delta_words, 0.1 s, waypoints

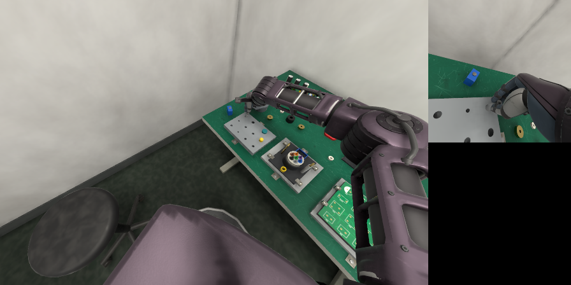R 146 446 452, 0 100 0, 5 0 100, 3, tips 13 31 104, 20 44 106, 5 49 105, -8 34 53, -17 32 48. Base. Camera 1251, 0 84 54, 100 0 0

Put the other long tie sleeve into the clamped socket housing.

R up 48 close 3t501506498i499497499m500496498r500500498l500501498 B500500500
